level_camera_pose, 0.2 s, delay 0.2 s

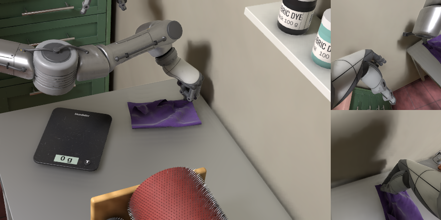R 164 1022 1243, 11 99 9, 88 -6 -48, 0, tips 17 42 136, 18 56 136, 7 48 70, -11 46 62. L -108 843 1413, 0 100 0, -89 0 -45, 104, tips 9 10 133, 25 -112 135, 6 -113 135, -11 -113 131. Camera 1047, 6 65 75, 100 -9 0
R541756561511599509588494452000t500500500i500500500m500500500r500500500 L473711603500600500411500455104t500500500i500500500m500500500r500500500

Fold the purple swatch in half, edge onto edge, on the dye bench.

Rt501507498i500496499m500500502r500499502
